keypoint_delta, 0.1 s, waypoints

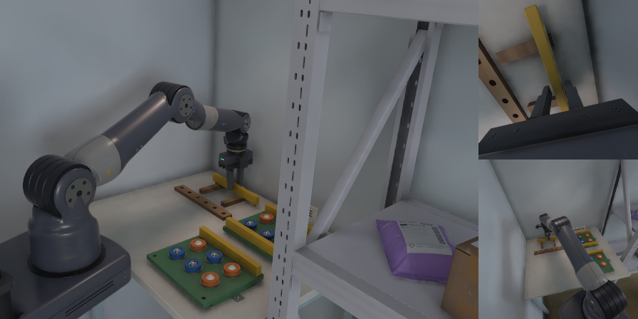R 15 641 1422, 0 100 0, 77 0 64, 28. Base. Camera 1481, 2 36 93, 100 -5 0

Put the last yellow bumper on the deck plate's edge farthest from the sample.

R501503499500500501500500501 B500500500
